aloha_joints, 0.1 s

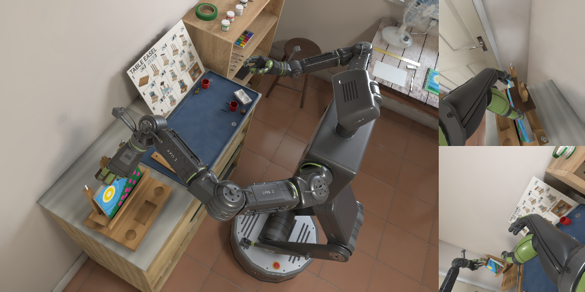R joints 77 90 -99 125 78 27 100, 444 -229 291, 26 94 23, 97 -25 -6, 51, tips 15 14 124, 23 79 125, 6 79 125, -10 40 66, -21 39 60. L joints 119 47 -110 68 65 -90 118, 623 468 327, 46 0 -89, 6 -100 3, 82, tips 13 -1 126, 25 -97 126, 3 -98 126, -10 -40 66, -22 -39 59. Torso joints 421. Base. Camera 162 795 1276, 18 -51 -84, -88 -47 10
[2.078, 0.817, -1.921, 1.181, 1.132, -1.564, 2.067, 0.85, 0.013, -0.001, 0.126, 0.025, -0.097, 0.126, 0.003, -0.098, 0.126, -0.010, -0.040, 0.066, -0.022, -0.039, 0.059, 1.341, 1.563, -1.726, 2.186, 1.355, 0.466, 1.743, 0.53, 0.015, 0.014, 0.124, 0.023, 0.079, 0.125, 0.006, 0.079, 0.125, -0.010, 0.040, 0.066, -0.021, 0.039, 0.060, 0.421, 0.000, 0.000, 0.000]

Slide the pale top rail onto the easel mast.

[2.090, 0.820, -1.915, 1.182, 1.134, -1.579, 2.056, 0.94, 0.015, 0.005, 0.124, 0.024, -0.100, 0.125, 0.005, -0.100, 0.125, -0.010, -0.040, 0.066, -0.021, -0.039, 0.059, 1.341, 1.561, -1.726, 2.184, 1.356, 0.466, 1.743, 0.53, 0.016, 0.014, 0.124, 0.023, 0.079, 0.125, 0.006, 0.079, 0.125, -0.010, 0.040, 0.066, -0.021, 0.039, 0.060, 0.421, 0.000, 0.000, 0.000]
